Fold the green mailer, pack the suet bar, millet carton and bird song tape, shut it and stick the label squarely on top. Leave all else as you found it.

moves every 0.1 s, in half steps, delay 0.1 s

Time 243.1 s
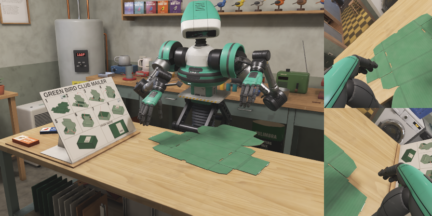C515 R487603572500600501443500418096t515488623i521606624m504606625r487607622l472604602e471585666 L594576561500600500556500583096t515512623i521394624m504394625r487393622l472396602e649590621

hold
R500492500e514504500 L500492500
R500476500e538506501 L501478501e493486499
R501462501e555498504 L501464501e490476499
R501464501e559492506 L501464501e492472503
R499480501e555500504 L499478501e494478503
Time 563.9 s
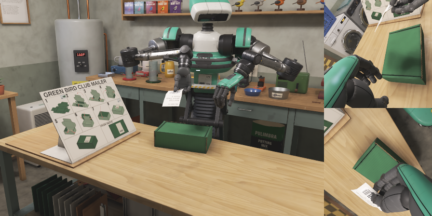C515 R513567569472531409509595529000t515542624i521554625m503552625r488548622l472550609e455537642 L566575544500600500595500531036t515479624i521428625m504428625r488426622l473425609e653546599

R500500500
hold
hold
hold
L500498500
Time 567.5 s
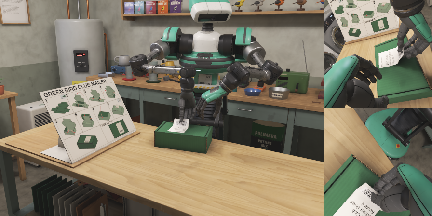C515 R520601567484578440521563575000t515542624i521554625m504552626r488548622l472550609e468547634 L549585538500598518600501496036t515479624i521428625m504428625r488426622l473425609e625549589

hold
R500498500
hold
R500498503490500504500t501512495
R501496507472500508500
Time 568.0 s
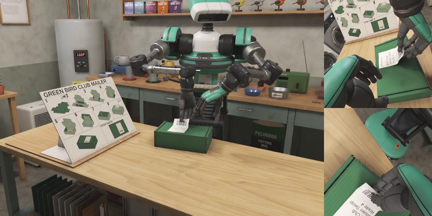C515 R520601567483576438520565574000t515542624i521553625m504552626r488548622l472550609e468547634 L549585538500598518600501496036t515479624i521428625m504428625r488426622l473425609e625549589

R501494510460500511500
R501492510455500511500
R501492507456500510500
R503494506458500511500
R501490501465500510500
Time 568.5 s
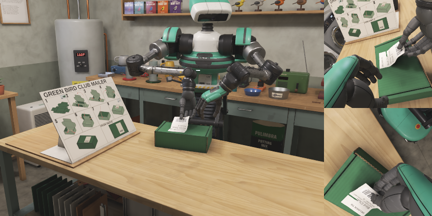C515 R520598567476546414512589544000t515542624i521553625m504552626r488548622l472550609e462548639 L549585539500598518600501496036t515479624i521428625m504428625r488426622l473425609e625549589

R500480497477500506500
R497474492486500503500
R496472490490500501500
R497476492493496501500
R499482496496492501500
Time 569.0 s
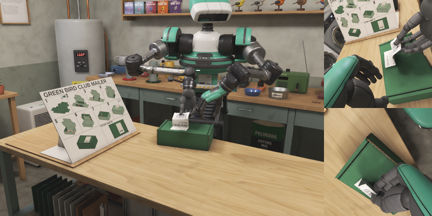C515 R519592565476532409509595531000t516542624i521552624m504552625r488548622l472550609e461547640 L549585539500598518600501496036t515479624i521428625m504428625r488426622l473425609e625549589

R500496500496492501500e492490503
R501512504
R503524508500498500500
R503530511503498500500
R501526510510498499500
